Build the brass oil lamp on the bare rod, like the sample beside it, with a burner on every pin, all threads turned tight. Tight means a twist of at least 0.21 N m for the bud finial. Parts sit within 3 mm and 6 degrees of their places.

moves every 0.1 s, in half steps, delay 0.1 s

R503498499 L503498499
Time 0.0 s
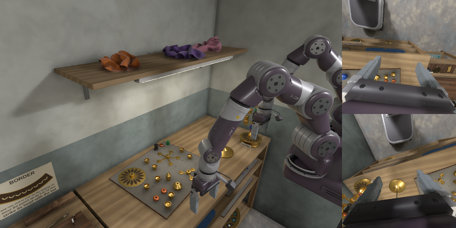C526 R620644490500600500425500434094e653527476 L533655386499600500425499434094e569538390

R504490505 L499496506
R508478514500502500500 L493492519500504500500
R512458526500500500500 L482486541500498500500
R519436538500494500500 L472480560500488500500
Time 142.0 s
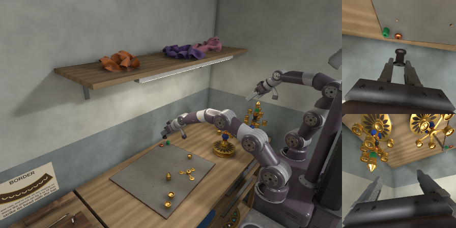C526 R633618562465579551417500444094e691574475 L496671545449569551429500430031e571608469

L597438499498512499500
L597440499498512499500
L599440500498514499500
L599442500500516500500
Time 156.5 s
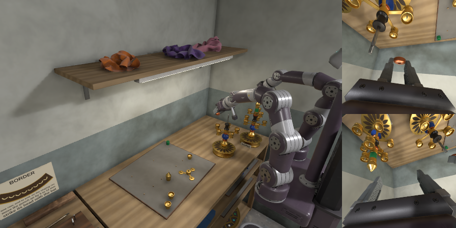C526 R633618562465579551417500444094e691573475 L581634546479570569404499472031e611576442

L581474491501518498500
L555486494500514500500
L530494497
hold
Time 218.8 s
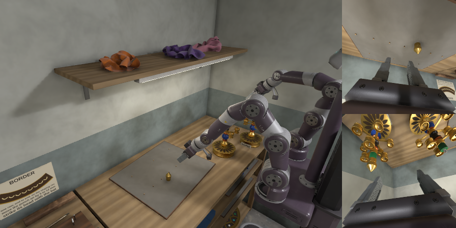C526 R633618562465579551417500444094e691574475 L513681481447579530451500413045e581585442

L426548457499484502500
L445534467501488503500
L469518478
L486508489500496500500
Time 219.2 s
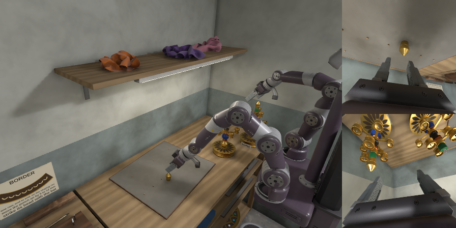C526 R633618562465579551417500444094e691574475 L499690474444579525460500408045e571591442

L496500495500498500500
L501498498
hold
hold
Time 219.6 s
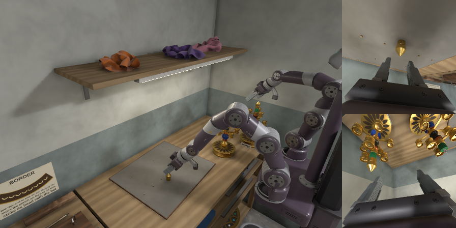C526 R633618562465579551417500444094e691574475 L498690473444579524461500408045e571592442

L503524499
L504546498
L503552499
L501540498
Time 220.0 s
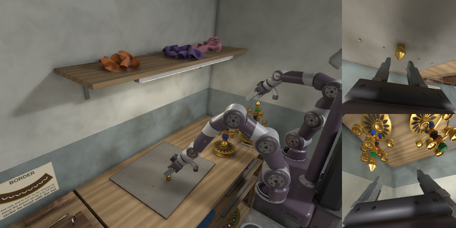C526 R633618562465579551417500444094e691574475 L498697473444579524461500408045e567596443

L503524499
hold
hold
hold
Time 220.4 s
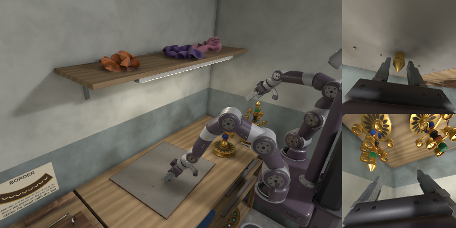C526 R633618562465579551417500444094e691574475 L498701473444579524461500408045e565598444

hold
L501498498500500500460
L501498498500500500460
L500498500500500500469
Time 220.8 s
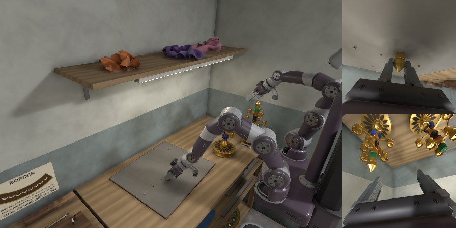C526 R633618562465579551417500444094e691574475 L498701473444579524461500408031e565598444

hold
L502494501
L503478499
L502458501
L507438504500502500500
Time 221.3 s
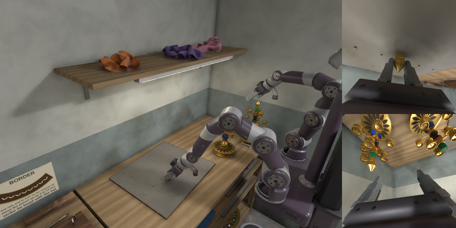C526 R633618562465579551417500444094e691574475 L498699473444579524461500408031e567595443

L516426512500504500500
L535422526500508500500
L554422542500514500500
L568424554500518500500
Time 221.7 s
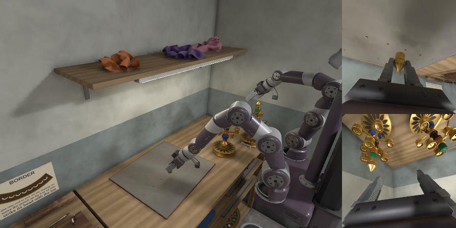C526 R633618562466579551417500444094e691574475 L503685476445579526457500410031e578586441

L574428559500520500500
L577434561502522501500
L579436563502522501500
L582438565500524500500
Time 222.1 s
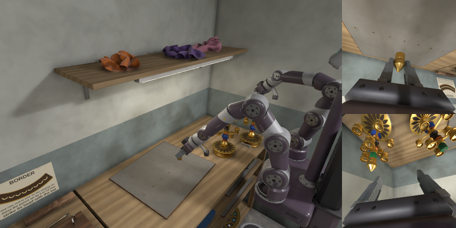C526 R633618562466579551417500444094e691574475 L518671487448579534445499417031e592579439

L584440566501524498500
L583442567501526498500
L583442567501526498500
L584444566500528500500
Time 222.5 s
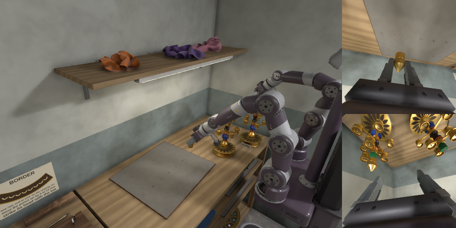C526 R633618562465579551417500444094e691574475 L534659500455579542431500427031e603575436

L584446566500528500500
L584446566501528498500
L586448567501528498500
L587450565501528498500
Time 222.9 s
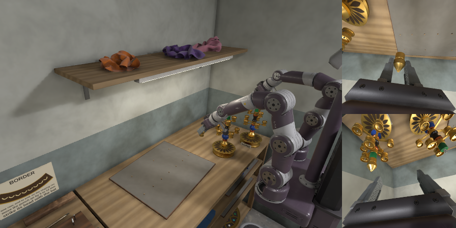C526 R633618562465579551417500444094e691574475 L551648513464579549419499441031e609573434

L587450565503528499500
L587450565503528499500
L587452565501528498500
L589454566501528498500
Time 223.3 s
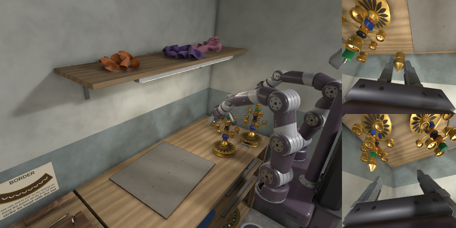C526 R633618562465579551417500444094e691574475 L569638526474579555409499458031e611573435

L587456568501526498500
L585462564501524498500
L580466561503524499500
L563478546503518499500
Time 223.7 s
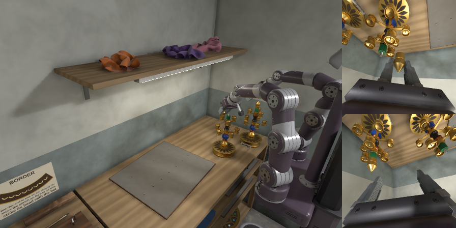C526 R633618562465579551417500444094e691574475 L586630540484579559403500474031e612573441

L544486532500512500500
L523494516500508500500
L509496505
hold
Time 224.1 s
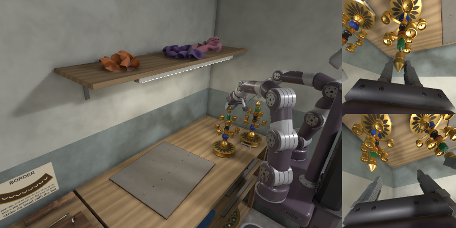C526 R633618562465579551417500444094e691574475 L594628546489579560402500482031e612574444

hold
hold
hold
L501502498
L500506500
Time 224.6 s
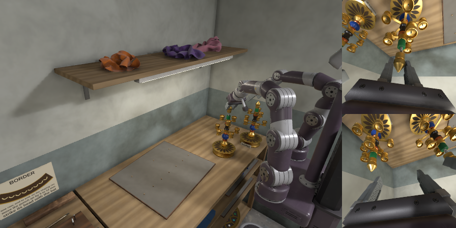C526 R633618562465579551417500444094e691574475 L594628546489579560402500482031e612574444

L498508499
L499508497
L499508497
L501508498
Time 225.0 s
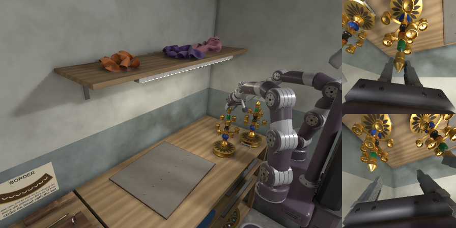C526 R633618562465579551417500444094e691574475 L594630546489579560402500482031e612574444

L501510498
L501514498
L501518498498500499500
L500498500498500499500
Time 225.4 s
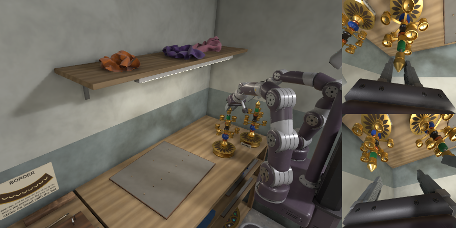C526 R633618562465579551417500444094e691573475 L594630546489578561402500482031e612574444

hold
hold
hold
hold
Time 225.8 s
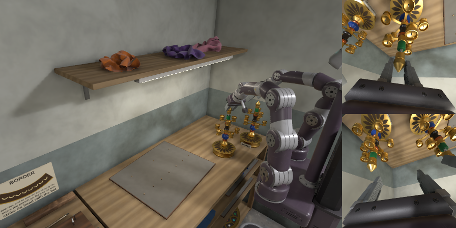C526 R633618562465579551417500444094e691574475 L594630546489579561402500482031e612574444

hold
L499500497
L498502499
L497504498
L495506497
L496506495
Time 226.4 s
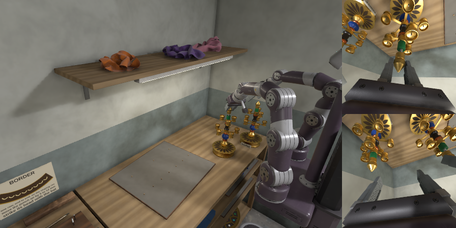C526 R633618562465579551417500444094e691574475 L594630546489578561402500482031e612574444

L499506494
L501506494
L503506495
L504506498
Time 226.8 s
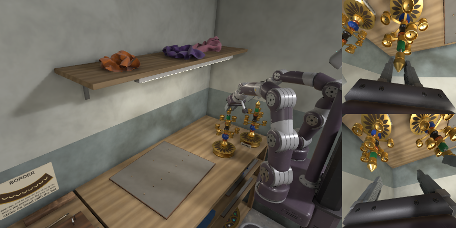C526 R633618562465579551417500444094e691574475 L594630545489578561402500482031e612574443

L504506500
L504498505
L504496505
L501496506501500498500
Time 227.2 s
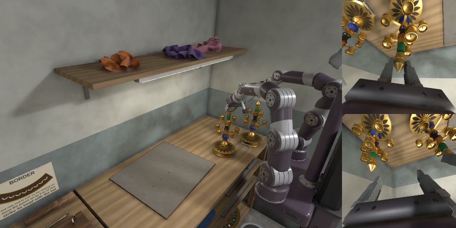C526 R633618562465579551417500444094e691574475 L594631545488579560402499482031e612574444

L500496507
L499496506
L497496505
L496496502
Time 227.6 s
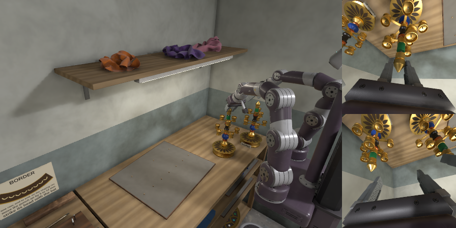C526 R633618562465579551417500444094e691574475 L594631546489580559402500482031e612574445

L496496500
hold
hold
hold
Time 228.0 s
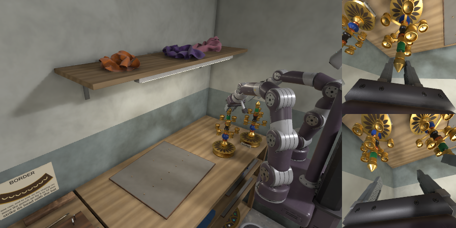C526 R633618562465579551417500444094e691574475 L594631546489579560402501482031e612574444

L498498499
L499500497
L500502496
L500504496
L499506497
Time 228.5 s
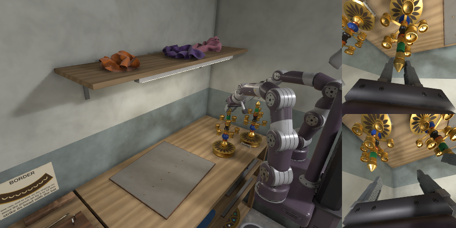C526 R633618562465579551417500444094e691574475 L594632545489579560402500482031e612574444

L499506497
L499508497499500502500
hold
L498498499500500500500
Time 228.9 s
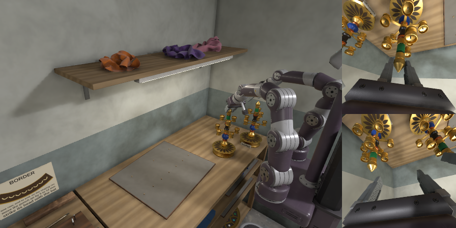C526 R633618562465579551417500444094e691574475 L594632545489578561402500482031e612574444

hold
hold
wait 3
L497500501497500501514
hold
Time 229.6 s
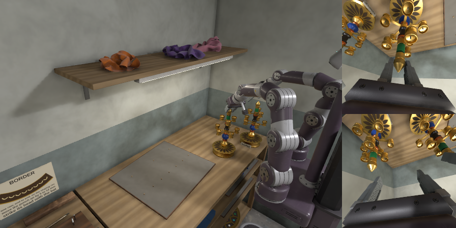C526 R633618562465579551417500444094e691574475 L594632545489579561402500482031e612574444

hold
hold
L502498492
L505498473
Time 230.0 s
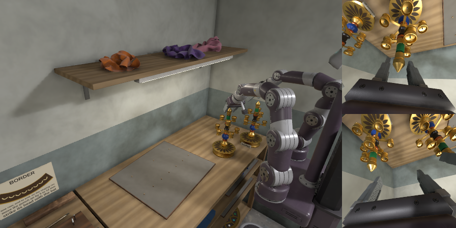C526 R633618562465579551417500444094e691574475 L593632545489579560402500482045e612574444

L502498454500498500500
L485500437500492500500
L460506431500486500500
L430512431500478500500
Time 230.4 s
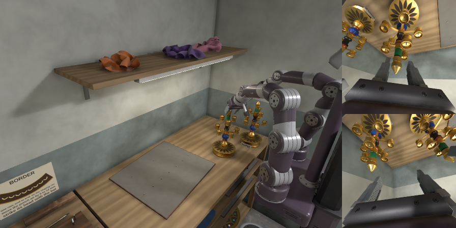C526 R633618562465579551417500444094e691574475 L592632535487579560402500478045e614572434

L405514437499472502500
L394516444497470501500
L388518450497468501500
L385518455499468502500
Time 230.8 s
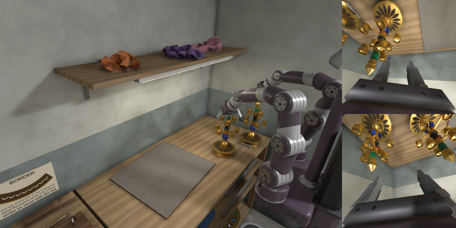C526 R633618562465579551417500444094e691574475 L573635523476579556408500461045e613572430

L383518457499468502500
L384516459499468502500
L382516458499468502500
L381518460499470502500
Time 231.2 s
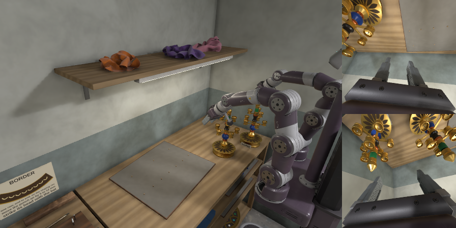C526 R633618562465579551417500444094e691574475 L550639515464579550419500442045e608573434

L383518461499472502500
L389516463499474502500
L398514463499476502500
L423510469501482503500
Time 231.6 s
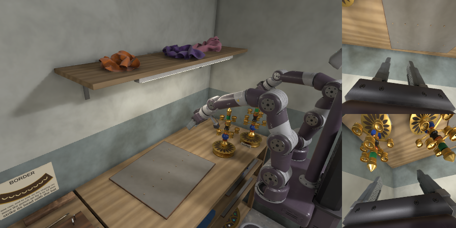C526 R633618562465579551417500444094e691574475 L527643507456580542431500428045e598576439

L450506479501488503500
L477502488
hold
hold
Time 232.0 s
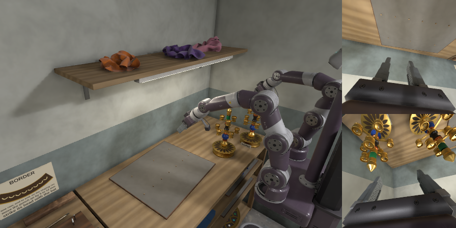C526 R633618562465579551417500444094e691574475 L518644504453579539436499423045e595577440

L500498500500498500500
R501494498 L500494500
R501486498e500486500 L501484498e500486500
R501474498e500472500 L501472498e500472500
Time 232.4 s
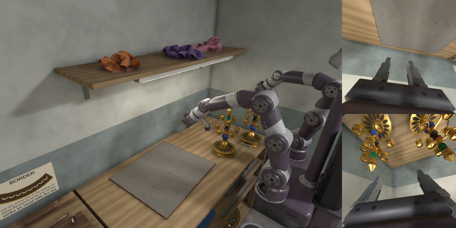C526 R633617562465579551417500444094e691573475 L517644504452579538437499422045e595576440

R501462498e500460500 L501462498e499460502
R501452498e500458500 L503454499e500456500
R500442500e499456502 L502442501e504454498
R503448499e499456502 L500446500e501456498
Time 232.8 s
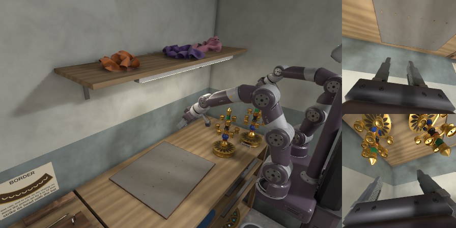C526 R633609562465579551417500444094e691564475 L518635504452579538437499423045e595567440

R503454499e500456500 L501454498e500456500
R501456498e500456500 L501458498e500456500
R500456500e500456500 L501454498e500456500
R500456500e500456500 L500454500e500456500
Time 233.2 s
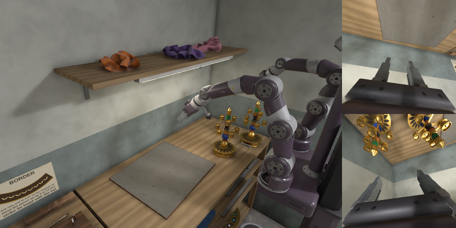C526 R633599562465579551417500444094e691555475 L518625504452579538437499423045e596558440

R501454498e500456500 L500454500e500456500
R501454498e500456500 L501454498e500456500
R501454498e500456500 L501454498e500456500
R503456499e500456500 L503456499e500456500
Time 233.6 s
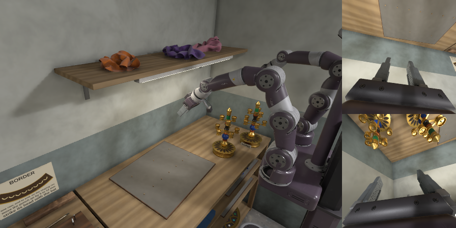C526 R633590562465579551417500444094e691546475 L517616504452579538437499423045e596549440

R503456499e500456500 L503456499e500456500
R500456500e500456500 L501456498e500456500
R500456500e500456500 L500456500e500456500
R501458498e500456500 L500458500e499458502
